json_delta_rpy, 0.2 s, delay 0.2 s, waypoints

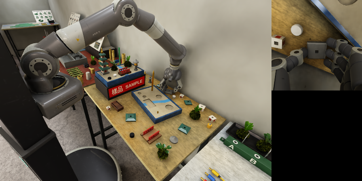R 657 -349 26, 5 5 -100, -13 99 4, 42, tips 0 -34 176, 30 31 178, 0 32 178, -30 30 178. Base. Camera -175 -585 581, 70 44 -56, 54 -84 0

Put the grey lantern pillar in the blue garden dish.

{"arm": {"position": {"x": -5.0, "y": 3.2, "z": -0.2}, "rotation": {"roll": 0.0, "pitch": 0.0, "yaw": -7.3}, "grip": 0.18, "thumb": {"thumb_x": 0.0, "thumb_y": 2.0, "thumb_z": -0.3}, "index": {"index_x": 0.0, "index_y": -1.7, "index_z": -0.2}, "middle": {"middle_x": 0.0, "middle_y": -1.7, "middle_z": -0.2}, "ring": {"ring_x": 0.0, "ring_y": 0.9, "ring_z": 0.1}}, "base": {"forward": 0.0, "left": 0.0, "turn_left": -0.1}}
